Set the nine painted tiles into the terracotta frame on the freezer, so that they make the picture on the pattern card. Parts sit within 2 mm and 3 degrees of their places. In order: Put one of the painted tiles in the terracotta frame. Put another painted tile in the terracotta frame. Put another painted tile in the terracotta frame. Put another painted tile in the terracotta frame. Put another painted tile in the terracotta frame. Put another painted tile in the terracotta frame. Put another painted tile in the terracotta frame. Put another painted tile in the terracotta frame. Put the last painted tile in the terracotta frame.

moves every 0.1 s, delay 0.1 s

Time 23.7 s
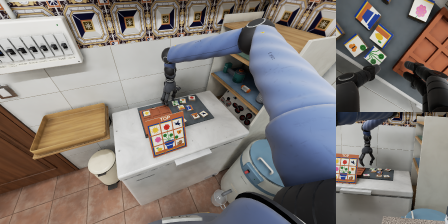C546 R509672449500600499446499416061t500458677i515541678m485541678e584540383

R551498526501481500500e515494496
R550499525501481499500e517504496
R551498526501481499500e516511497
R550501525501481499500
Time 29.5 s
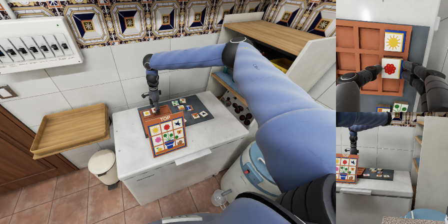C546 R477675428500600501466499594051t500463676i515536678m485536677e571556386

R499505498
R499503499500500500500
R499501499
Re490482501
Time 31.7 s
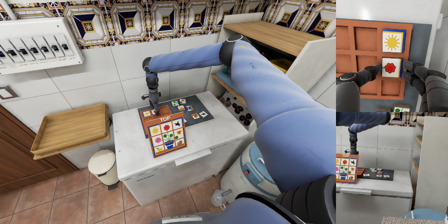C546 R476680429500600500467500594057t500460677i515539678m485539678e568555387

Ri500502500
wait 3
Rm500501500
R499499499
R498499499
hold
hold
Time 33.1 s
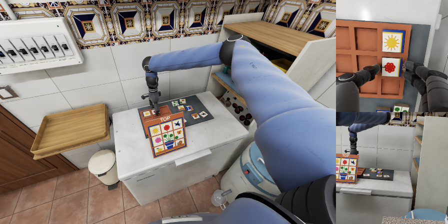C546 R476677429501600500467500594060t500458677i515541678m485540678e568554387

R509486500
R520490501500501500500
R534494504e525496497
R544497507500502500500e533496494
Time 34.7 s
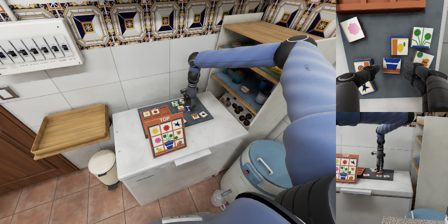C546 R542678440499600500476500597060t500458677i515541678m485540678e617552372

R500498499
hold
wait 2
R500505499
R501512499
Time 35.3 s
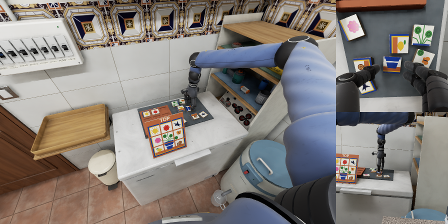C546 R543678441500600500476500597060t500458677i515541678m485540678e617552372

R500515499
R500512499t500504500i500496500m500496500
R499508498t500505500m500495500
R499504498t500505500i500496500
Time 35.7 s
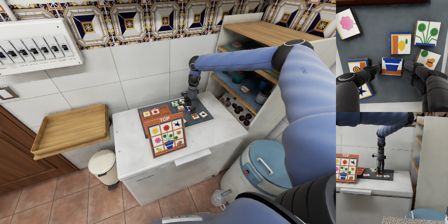C546 R543685441500600500476500597057t500460677i515539678m485539678e616556373

R499501499t500502500i500499500m500499500
R500501499t500504499i500498500m500497500
R500502499t500507498i500495499m500495499
Rt500508498m500494499
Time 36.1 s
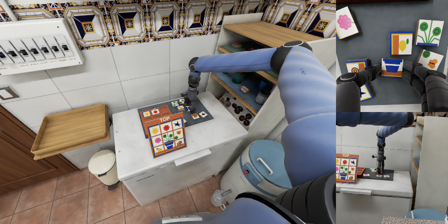C546 R543685441500600500476500597052t500462676i515537678m485537678e616556373

Rt500508498i500494499m500493499
hold
R500500498t500507499
R500497498
R500493498500501499500
R499485499
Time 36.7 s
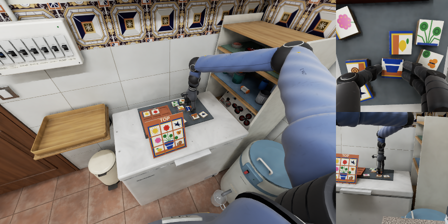C546 R543684440500600500477500597051t500463676i515536678m485536678e616556372

R498479498500499500500
R497478496500493500500
R494480494500485500500
R489484491500476500500e495488502
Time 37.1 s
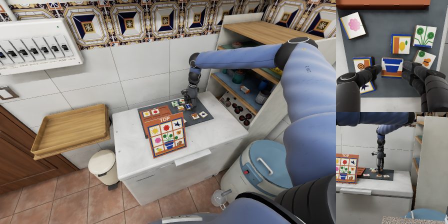C546 R542676440500600501466499594051t500463676i515536678m485536678e617551372

R486489488500469499500e493488503
R484493487499464499500e489490505
R483496486499461500500e491492504
R482498486500458500500e491493504
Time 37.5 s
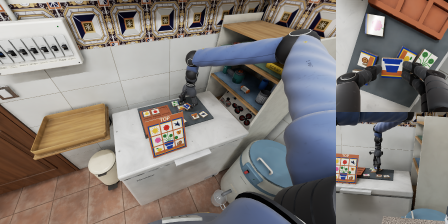C546 R536674435500600500424500565051t500463676i515536678m485536678e615546373

R483499484500458500500e490492504
R482498485500458500500
R482498485500459499500
R482497485500458500500
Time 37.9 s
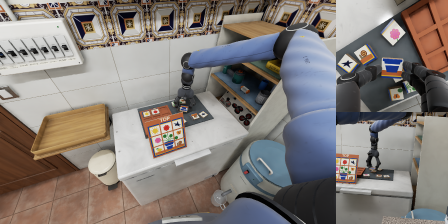C546 R528674429500600500400500507051t500463676i515536678m485536678e610542375

R482498484499458500500e486492505
R483499485499458500500e485489505
R482498485500458500500e484490505
R482498485500459500500e487492504
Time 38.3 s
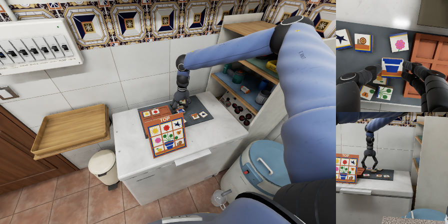C546 R521674423500600500415500447051t500463676i515536678m485536678e605537377

R482498484500458500500e486491504
R482497485500458500500e484489504
R483498485500458500500e483490504
R482498485500459500500e489503504
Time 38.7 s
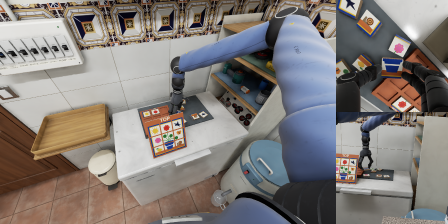C546 R514674417500600500463500407051t500463676i515536678m485536678e598531378

R483498485500459500500e492509504
R483499485500459500500e488502504
R482498485500458500500e483493504
R482498485500458500500
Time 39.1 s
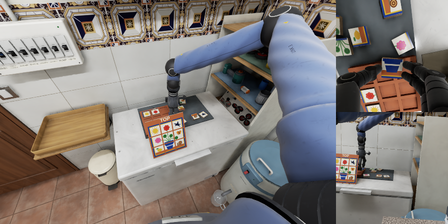C546 R506674411500600500525500403051t500463676i515536678m485536678e593531380

R482498484500458500500e489506504
R482499485500458500500e490509504
R483499485500458500500
R482498485500458500500
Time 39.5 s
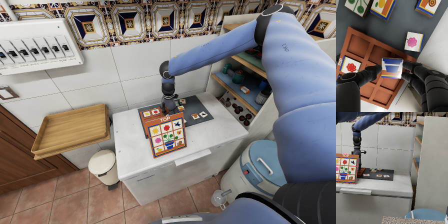C546 R499674405500600500577500437051t500463676i515536678m485536678e588531381

R482498485500459500500
R482501485500459500500e484505504
R483503485500459500500e487510504
R485504486499463500500
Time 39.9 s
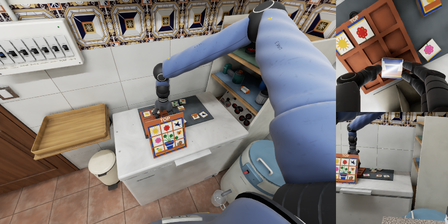C546 R492675399500600500600500493051t500463676i515536678m485536678e581530383

R487502489500469500500
R491501491500477500500
R494500493500485500500
R495499496500492500500
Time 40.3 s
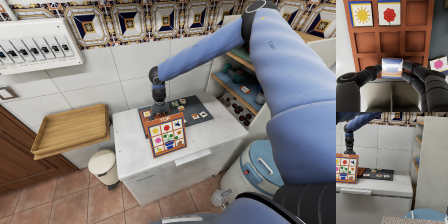C546 R488676395500600500596500529051t500463676i515536678m485536678e576529383

R497500498500496500500
R499502499500498500500
R499504499
R499503499
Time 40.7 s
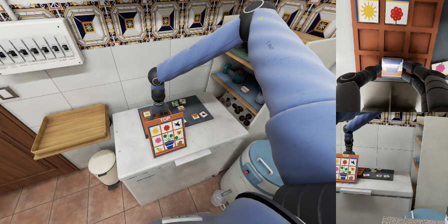C546 R487678395500600500594500533051t500463676i515536678m485536678e575530384

R499501498
hold
R500499499
R500499499
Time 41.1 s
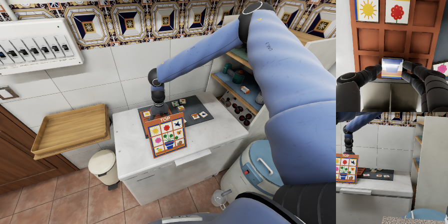C546 R487678395500600500594500533051t500463676i515536678m485536678e575530384

hold
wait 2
R501501499
R502503499501499500500
R502503499
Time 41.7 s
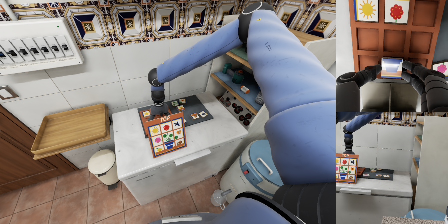C546 R488679395500600500594500533051t500463676i515536678m485536678e576531384

R500501499t500506499i500496499m500496499
R499500499t500502500i500499500m500499500
Rt500499500i500501500m500501500
Rt500498500i500502500m500502500
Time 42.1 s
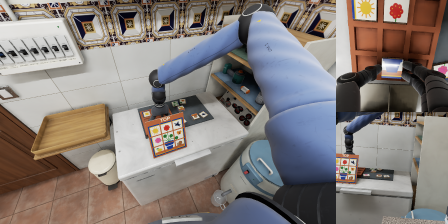C546 R488680395500600501594500534052t500463676i515537678m485537678e575531384

Rt500496500i500503500m500503500
Rm500503500
Rm500503500
hold
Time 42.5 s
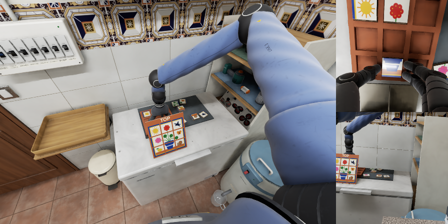C546 R488680395500600501594499534059t500459677i515540678m485540678e575531384

Rm500502500
Rm500502500
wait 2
R500496499
R500493499
R499489499m500499500
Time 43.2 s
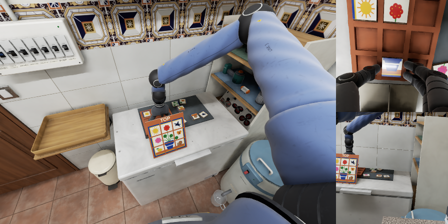C546 R488679395500600501594499534060t500458677i515540678m485541678e576530384

R500486500t500499500i500501500
R504486506
R510489513
R518494521e518502497
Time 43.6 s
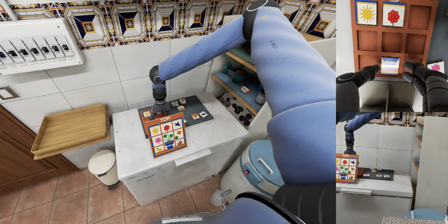C546 R491674398500600501594499534060t500458676i515540678m485541678e579527383

R524497528499501500500e525517498
R529499534e528517497
R533500538500501500500
R532498539501501500500m500500501
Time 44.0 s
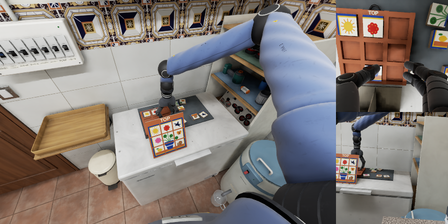C546 R502674412500600500594500533060t500458676i515540678m485541678e590532381

R532497538
R532499538501501499500
R532502539e516519498
R529505536500501500500
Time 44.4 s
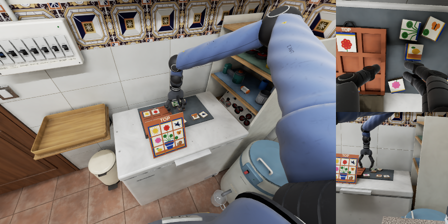C546 R516674430500600500595500532060t500458676i515540678m485541678e597534379

R527508530
R518505521
R510503512
R504500506
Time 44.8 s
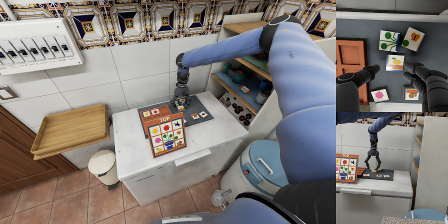C546 R525678440500600499595500531060t500458676i515540678m485541678e598538379

hold
hold
hold
hold
R501506499501501500500
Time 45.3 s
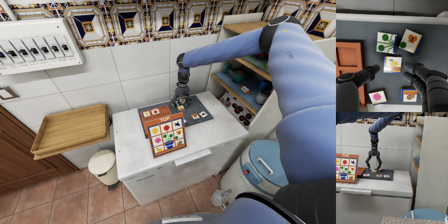C546 R526678441500600500595500531060t500458676i515540678m485541678e599538379

R501513499
R501516499
R500513499t500504500i500496500m500495499
R500509498t500505500
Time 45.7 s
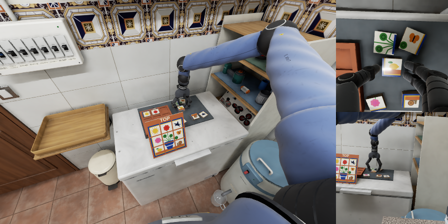C546 R526684441500600500595500530059t500458677i515540678m485540678e598542379

R499504498t500505500i500496500m500495500
R499501498t500501500i500500501m500499500
R500502499t500504499i500499500m500497500
Rt500506498i500496499m500495499
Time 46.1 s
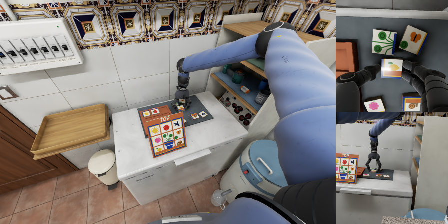C546 R526685441500600500595500531054t500461677i515537678m485537678e598543380

Rt500507498m500494499
R499502498t500508499i500495499m500494499
hold
R499501498t500507499
R499498498m500493500
R499493498
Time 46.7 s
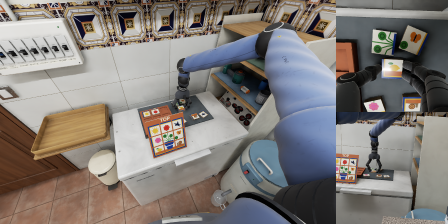C546 R526685441500600500595500530051t500463676i515536677m485536677e598543380

R499486498
R498480497
R492478492
R485479485
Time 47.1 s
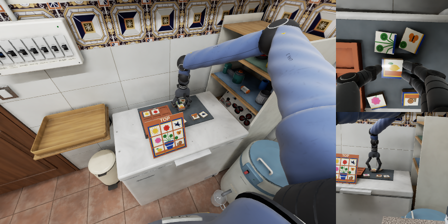C546 R525679439500600501595500530051t500463676i515536677m485536678e599539379

R476483478500500499500
R469488471
R464494465500499499500
R460497462500499499500
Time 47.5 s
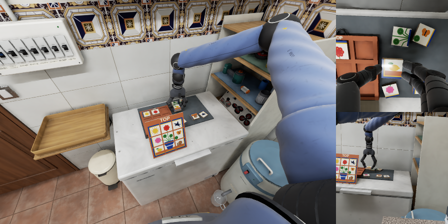C546 R513674428501600501595499531051t500463676i515536677m485536678e596537380

R459499460500499499500
R459499461
R459499461500499499500e472501506
R458499461e468500506
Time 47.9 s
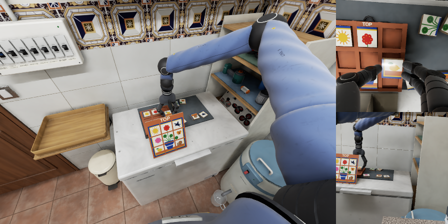C546 R495673412502600502595497532051t500463676i515536677m485536678e585536383

R458498460499499499500
R460498461
R464502465500499499500
R470503471
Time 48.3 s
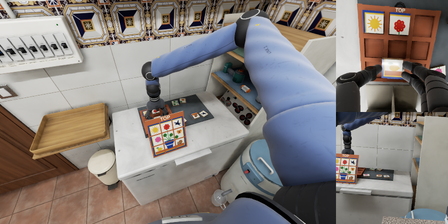C546 R479672396504600502594496533051t500463676i515536677m485536678e571536385

R477503478
R485502485
R491501491
R495501495
